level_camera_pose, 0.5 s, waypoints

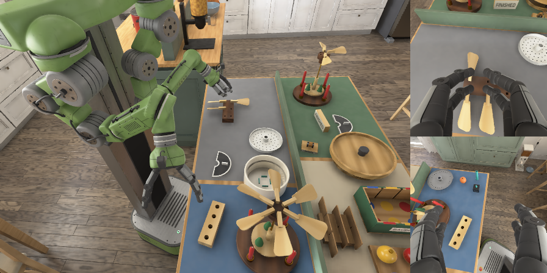R -131 563 320, 5 79 -62, -100 0 -8, 126, tips 18 -74 147, 18 74 147, -18 74 147, -18 -74 147. L 63 710 1023, 65 76 -1, -2 0 -100, 15, tips 18 15 147, 18 -15 147, -18 -16 147, -18 16 147. Base. Camera 839, -5 71 70, 100 8 0
R467641330505579438400500492126t500500500i500500500m500500500r500500500 L516677506565576499498500400015t500500500i500500500m500500500r500500500 B500500500

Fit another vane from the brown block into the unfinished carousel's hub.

L509687499564577494491500400015
